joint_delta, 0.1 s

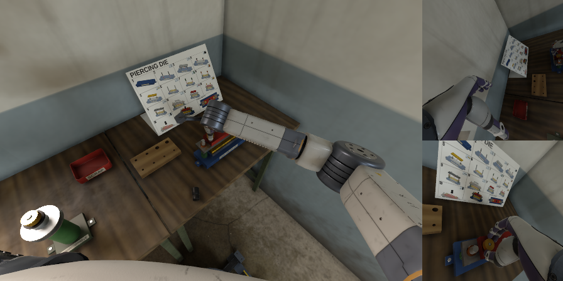R joints 65 8 -80 86 29 -79 69, 584 86 992, 3 1 -100, 99 15 3, 25, tips 15 26 125, 24 66 126, 6 66 125, -10 42 56, -22 42 51. L joints -1 86 58 103 92 -110 11, 358 515 1380, 0 0 -100, -100 0 0, 96, tips 15 12 123, 21 -106 124, 4 -106 125, -13 -107 122, -28 -104 102. Torso joints 811. Base. Head 9 51. Camera 126 12 1517, 63 10 -77, 16 -99 0

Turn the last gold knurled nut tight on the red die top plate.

R523553485506622658266507t500497500i500504500m500504500r500500500l500500500 L499500499500500501500500 B500500500
